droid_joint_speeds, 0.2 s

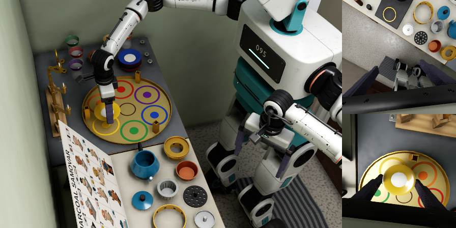R joints 87 43 -106 73 93 -72 44, 545 -314 62, -1 0 -100, -24 -97 0, 99. L joints 106 66 -87 136 108 -98 98, 300 240 259, 0 0 -100, 43 -90 0, 128. Torso joints 387. Base. Camera 957 722 1352, -36 -53 -76, -86 51 5

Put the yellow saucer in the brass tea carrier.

[-0.19, -0.37, 0.04, -0.45, 0.01, 0.08, -0.06, 0.29, 0.00, 0.00, 0.00, 0.00, 0.00, 0.00, 0.00, 0.00, 0.000, 0.000, 0.000, 0.00]
